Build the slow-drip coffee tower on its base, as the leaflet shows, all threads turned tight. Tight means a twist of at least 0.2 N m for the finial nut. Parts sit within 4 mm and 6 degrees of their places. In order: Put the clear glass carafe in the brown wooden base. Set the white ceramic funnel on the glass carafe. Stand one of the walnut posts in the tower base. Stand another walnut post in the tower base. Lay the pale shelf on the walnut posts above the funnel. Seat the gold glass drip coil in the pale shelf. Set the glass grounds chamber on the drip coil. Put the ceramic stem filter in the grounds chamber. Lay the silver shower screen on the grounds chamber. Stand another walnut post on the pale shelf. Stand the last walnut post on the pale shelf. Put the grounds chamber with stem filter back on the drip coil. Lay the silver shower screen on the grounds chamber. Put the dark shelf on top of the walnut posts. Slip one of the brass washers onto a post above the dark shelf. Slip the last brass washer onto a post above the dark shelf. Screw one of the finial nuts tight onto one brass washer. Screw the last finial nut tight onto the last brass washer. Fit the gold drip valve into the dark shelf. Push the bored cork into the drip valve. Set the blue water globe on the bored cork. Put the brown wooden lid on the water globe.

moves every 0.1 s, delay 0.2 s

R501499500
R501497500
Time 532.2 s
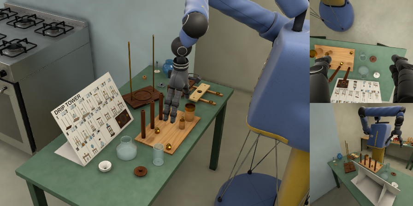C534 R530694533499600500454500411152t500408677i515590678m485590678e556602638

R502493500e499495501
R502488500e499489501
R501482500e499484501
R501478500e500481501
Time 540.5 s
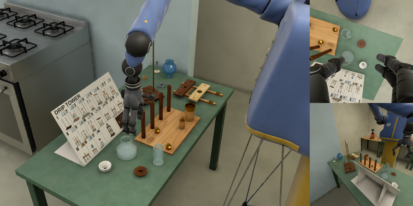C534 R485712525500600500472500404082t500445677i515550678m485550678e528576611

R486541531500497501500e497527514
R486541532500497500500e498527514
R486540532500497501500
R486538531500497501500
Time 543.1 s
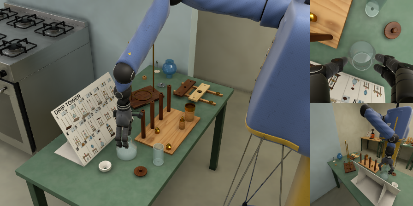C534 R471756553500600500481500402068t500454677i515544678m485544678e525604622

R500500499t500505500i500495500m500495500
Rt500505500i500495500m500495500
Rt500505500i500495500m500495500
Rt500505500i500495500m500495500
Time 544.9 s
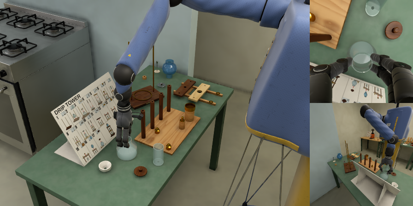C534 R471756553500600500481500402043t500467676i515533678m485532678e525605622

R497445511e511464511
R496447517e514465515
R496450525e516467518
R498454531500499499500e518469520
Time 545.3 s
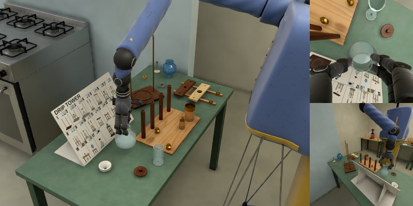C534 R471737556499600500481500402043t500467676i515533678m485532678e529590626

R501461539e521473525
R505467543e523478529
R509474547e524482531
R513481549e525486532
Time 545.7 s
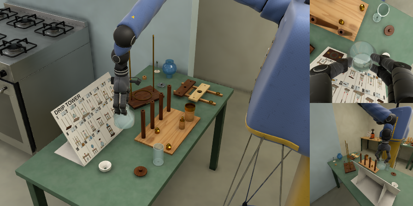C534 R470719570499600500482500402043t500467676i515533678m485532678e537576636

R517489550500499499500e526491534
R519494550e526494533
R520499550e526498533
R521504549e526504534
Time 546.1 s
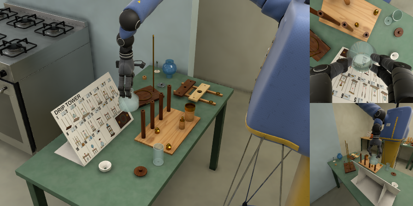C534 R475711591500600499482499402043t500467676i515533678m485532678e549569650

R521508549e527519541
R519511549e526523539
R518516549501499500500e526528538
R515517548501498500500e525530535
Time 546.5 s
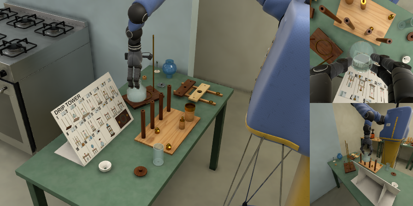C534 R483712613500600499483499401043t500467676i515533678m485532678e561570667

R514520547501497500500e522525528
R510521547501496500500e521528526
R507524547500495500500e519532524
R505526547500495500500
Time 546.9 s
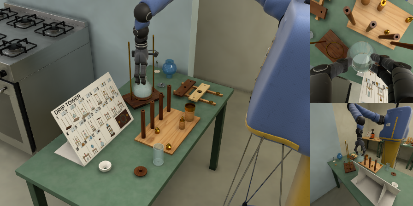C534 R490721634500600499485499401043t500467676i515533678m485532678e572581681

R501527546501496500500
R497527544501496500500e507528511
R494528542501496501500e505534510
R492529540501496501500e501531506
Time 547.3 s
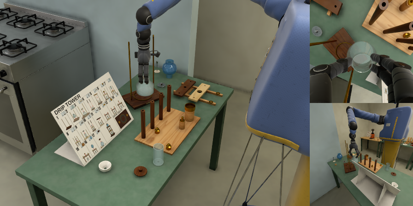C534 R491732655501600499492499400043t500467676i515533678m485532678e579592690

R492525530501497501500
R493518518
R496508508501499501500
hold
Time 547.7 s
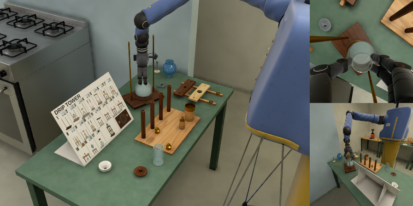C534 R488745672501600499498499400043t500467676i515533678m485532678e579603692

hold
R501498498
hold
R500501499
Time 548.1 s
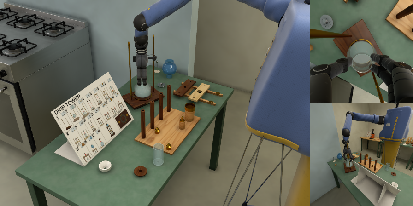C534 R487748674500600500499500400043t500467676i515533678m485532678e579605692

R499502499500500499500
R500503499
R500503499
R500503499
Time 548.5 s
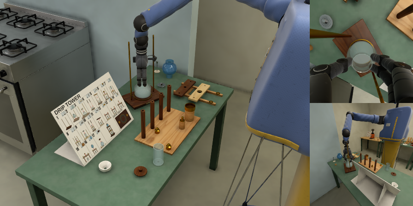C534 R487749674500600500499500400043t500467676i515533678m485532678e578606692

R500503499
R501503499
R501503499
R500503499
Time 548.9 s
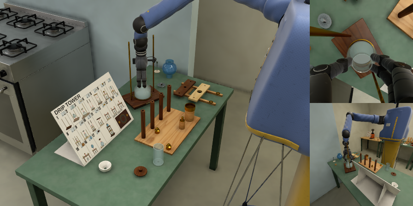C534 R487751674501600500499500400043t500467676i515533678m485532678e577607691

R501498499
R501497498
R500498499
hold
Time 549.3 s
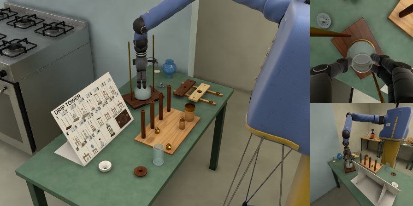C534 R487752674501600500499500400043t500467676i515533678m485532678e577608691

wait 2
R501498498t500512497i500490498m500491498
Rt500505499i500496499m500496499
Rt500499500i500501500m500501500
R500498499t500498500i500502500m500502500
Rt500497500i500503500m500503500
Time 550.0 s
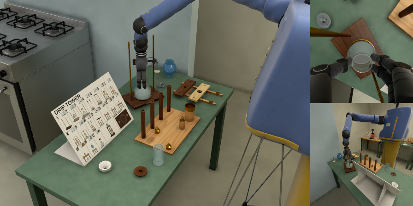C534 R487752674501600500499500400046t500465677i515534678m485533678e577608691

Rt500496500i500504500m500504500
Rt500490500i500510500m500510500
Rt500483500i500517500m500517500
Rt500482500i500517500m500518500
hold
Rt500494500m500506500
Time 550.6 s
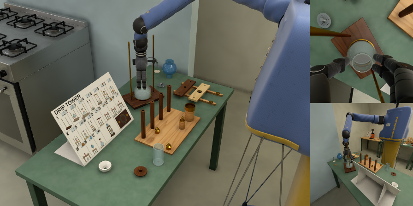C534 R487752674501600500499500400065t500456677i515543678m485543678e577608691

hold
hold
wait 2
R501490499
R501479499
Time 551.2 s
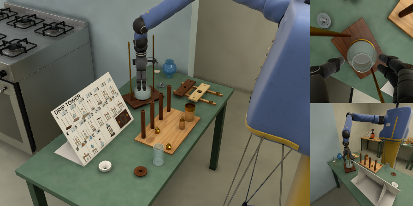C534 R487752674501600500499500400089t500443677i515555678m485555678e577608691

R502470496
R504466491
R507470477e502484499
R509478462e497487496
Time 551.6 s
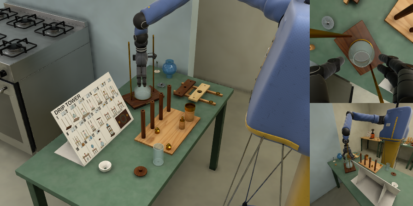C534 R487743674500600500499500400089t500443677i515555678m485555678e580604692

R507487450
R502491446
R497494444
R492495444e473502481
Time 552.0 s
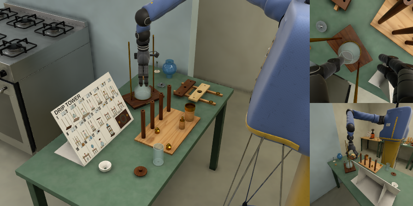C534 R490736660500600500499500400089t500443677i515555678m485555678e580598692

R489496444500501499500e470502478
R487497444e469504476
R487499445e470507476
R485501446e470507474
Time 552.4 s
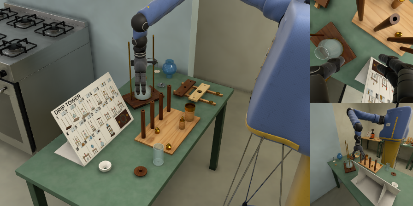C534 R487734634501600500498501400089t500443677i515555678m485555678e570597684

R484502446e469507471
R483504446e469510470
R482504447e469512468
R481506447e469512465
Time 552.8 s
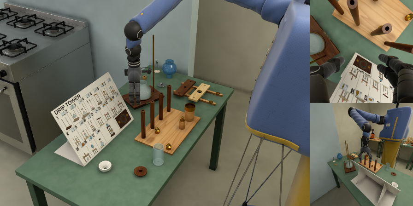C534 R480735611501600500498500400089t500443677i515555678m485555678e556599672

R481509448e471513465
R480509448e471514462
R481510449e473515462
R481512449e474518460
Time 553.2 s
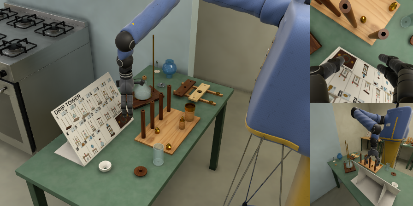C534 R472738589502600500498500400089t500443677i515555678m485555678e543604657

R481514450500499501500e476518460
R481516450e477519457
R481518451e478519455
R480519451
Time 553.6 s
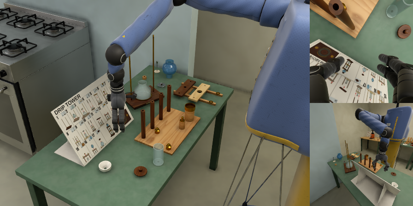C534 R463744568502600500499500400089t500443677i515555678m485555678e532610639

R480520452
R481523453500499502500
R482525455
R483526457
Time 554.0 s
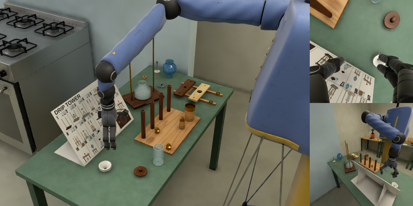C534 R455753547502600500499500400089t500443677i515555678m485555678e523619619

R486524466e492521457
R490519476e496517469
R495510488e498512484
hold
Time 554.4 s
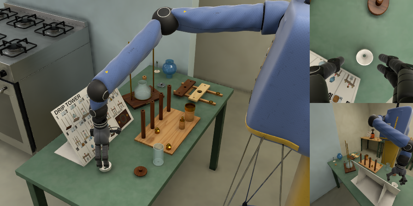C534 R448764531501600500500500400089t500443677i515555678m485555678e519629598

R501500500
hold
hold
hold
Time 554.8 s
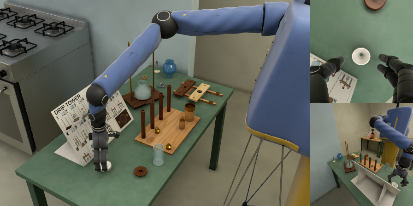C534 R447766529500600500500500400089t500443677i515555678m485555678e518631595

R501498500
R502498501
hold
R501499501
hold
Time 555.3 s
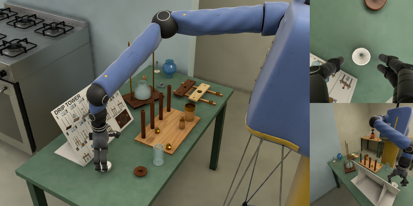C534 R447766529500600500500500400089t500443677i515555678m485555678e518631595

hold
R502503500t500505500i500495500m500495500
R502507500
R502510501t500505500i500495500m500495500
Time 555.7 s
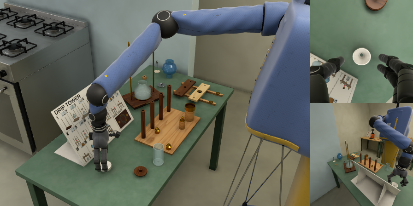C534 R447766529500600500500500400089t500443677i515555678m485555678e518631595

R501512501t500505500i500495500m500495500
R501512500t500505500i500495500m500495500
R501511499t500505500i500495500m500495500
R501508500t500505500i500495500m500495500
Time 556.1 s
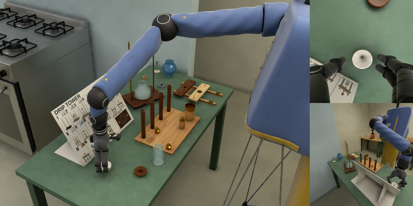C534 R448772530500600500500500400077t500450677i515549678m485549678e518634595

R501505500t500505500i500495500m500495500
Rt500505500i500495500m500495500
Rt500505500i500495500m500495500
Rt500505500i500495500m500495500
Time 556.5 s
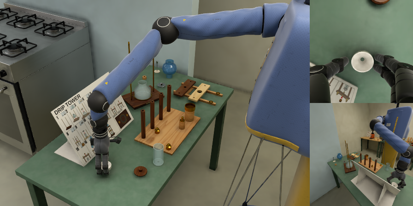C534 R448775530500600500500500400065t500456677i515543678m485543678e519637594

Rt500505500i500495500m500495500
Rt500505500i500495500m500495500
Rt500505500i500495500m500495500
Rt500501500i500499500m500499500
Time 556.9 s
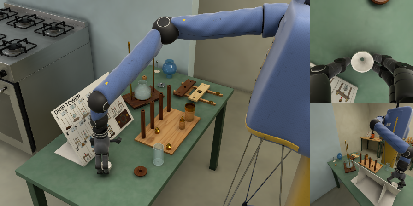C534 R448775530500600500500500400054t500461677i515538678m485538678e519637594

Rt500503499i500498499m500498499
Rt500507498i500495499m500495499
Rt500510497i500493498m500493498
Rt500509498
Rt500509498i500492498m500492498
Ri500493499m500493499
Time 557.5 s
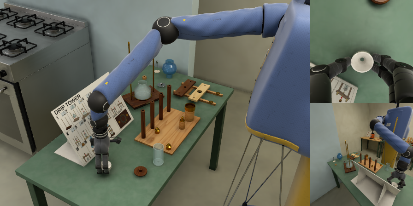C534 R448775530500600500500500400050t500464676i515536678m485536678e519637594

hold
R501497500
R501491500
R501483502
R502477511
R504473522e502479523
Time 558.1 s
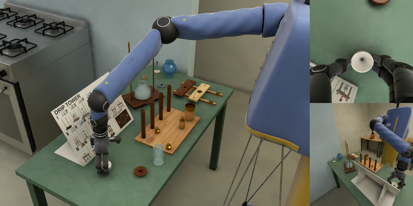C534 R448774530500600500500500400050t500464676i515536678m485536678e519637594

R505469534e504474532
R507466540
R510466544
R512467545
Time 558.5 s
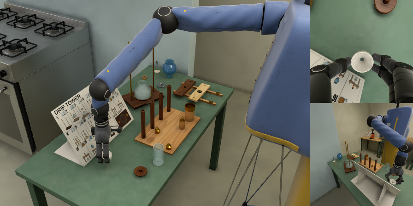C534 R449763538500600500500500400050t500464676i515536678m485536678e520627605

R513468545
R514469545e516476541
R517472546e518476540
R519474546e520479540
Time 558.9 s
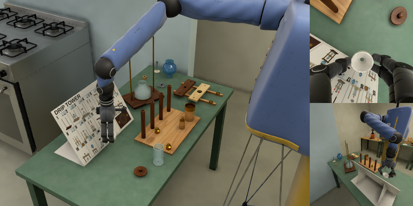C534 R453749557499600500500500400050t500464676i515536678m485536678e525616624

R522477546e522481540
R524481546
R527484546
R529489545
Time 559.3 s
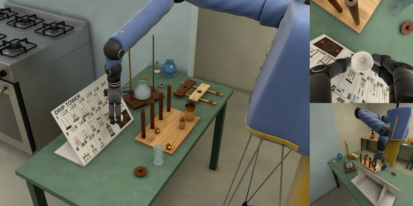C534 R461739577499600500500500400050t500464676i515536678m485536678e534606643

R531494544e529493538
R533500544e531495538
R533505543e531500536
R532509544e531503534
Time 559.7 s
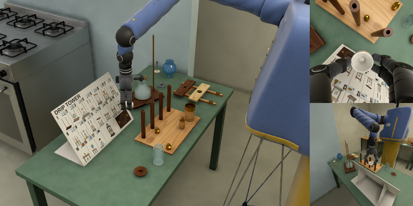C534 R473734598499600500500500400050t500464676i515536678m485536678e547601662

R529511545e530505531
R525511547e531505530
R519510549e530504527
R513507552
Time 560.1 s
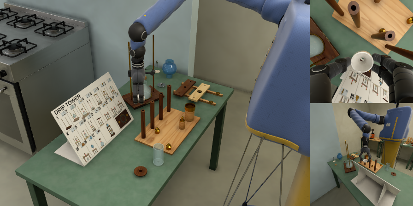C534 R486738617500600500500500400050t500464676i515536678m485536678e561601677

R507502553
R502498554
R497495554e517499512
R494494554e514496509
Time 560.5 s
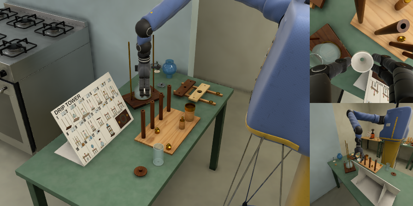C534 R492742639500600500500500400050t500464676i515536678m485536678e573602687

R491493552e511497507
R491494549e506500504
R493500537e502504502
R494505523e498509500
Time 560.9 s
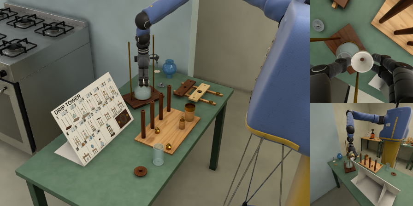C534 R490740663500600499500499400050t500464676i515536678m485536678e580600692

R497505510e497507499
hold
hold
hold
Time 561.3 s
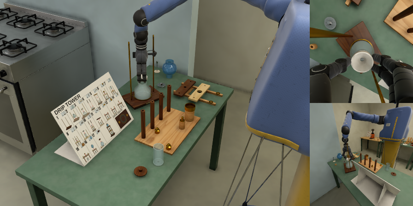C534 R487742675500600499500499400050t500464676i515536678m485536678e580602693

hold
hold
hold
R500498498
hold
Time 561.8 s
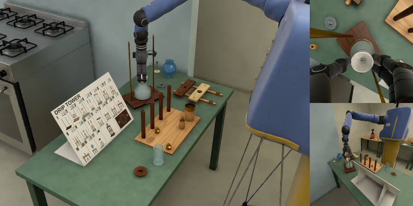C534 R487742675500600500500500400050t500464676i515536678m485536678e580601693

R500498498
hold
hold
R501500499
R501502499
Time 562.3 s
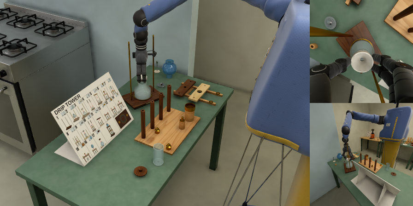C534 R487742675500600500500500400050t500464676i515536678m485536678e580601692

R500503499500500501500
R500503498
R501504498
R500504498
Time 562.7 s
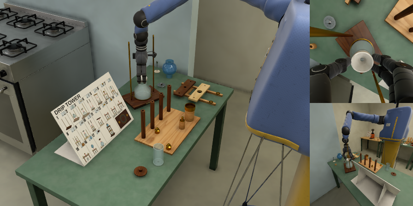C534 R487743675499600500500500400050t500464676i515536678m485536678e580602693

R500504499
R500503499
R501504499
R501504498
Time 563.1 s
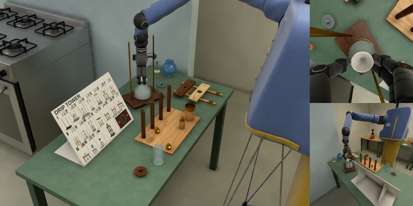C534 R487746675499600500500500400050t500464676i515536678m485536678e580604693

R501504498
R500503499
R501498499
hold
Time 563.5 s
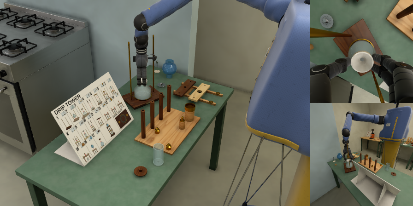C534 R487748675499600500500500400050t500464676i515536678m485536678e579605693

hold
R500498499
hold
hold
R500498499500500500500t500506499i500494499m500494499
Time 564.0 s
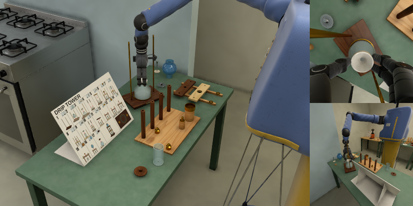C534 R487747675499600500500500400050t500464676i515536678m485536678e580605693

Rt500502500i500498500m500498500
Rt500499500i500501500m500501500
Rt500498500i500502500m500502500
Rt500497500i500504500m500504500
Rt500496500i500505500m500505500
Rt500491500i500509500m500509500
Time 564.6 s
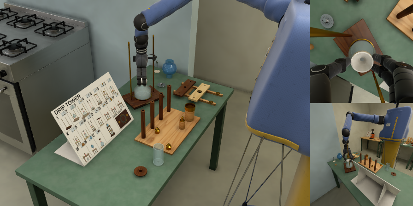C534 R487747675499600500500500400054t500462676i515538678m485538678e580605693

Ri500507500m500507500
Rt500494500
hold
hold
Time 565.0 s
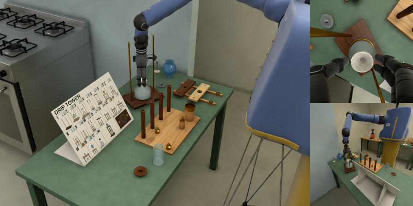C534 R487747675499600500500500400069t500454676i515545678m485545678e580605693

hold
R501496498
R501487498
R500477498
R502466493
R505461486
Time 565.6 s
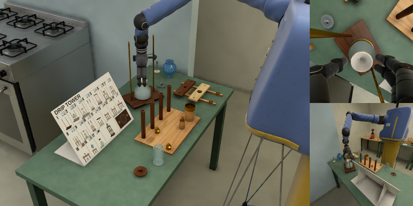C534 R487746675499600500500500400071t500452676i515546678m485546678e580604693

R512465472500501500500e507481501
R521474460500503499500e506486501
R529485456500507499500e509494504
R535494458500512499500e513501508
